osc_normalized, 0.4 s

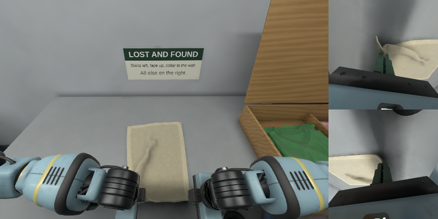R 338 -90 68, 23 25 -94, -97 -1 -24, 3. L 339 97 67, 24 1 -97, 97 2 24, 3. Base. Head 0 40. Camera 151 0 605, 77 0 -64, 0 -100 0

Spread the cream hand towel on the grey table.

[-0.160, -0.005, -0.102, -0.022, -0.001, -0.016, 0.90, -0.161, -0.005, -0.103, 0.000, 0.000, 0.000, 0.91, 0.000, 0.000, 0.000, 0.000, 0.000]
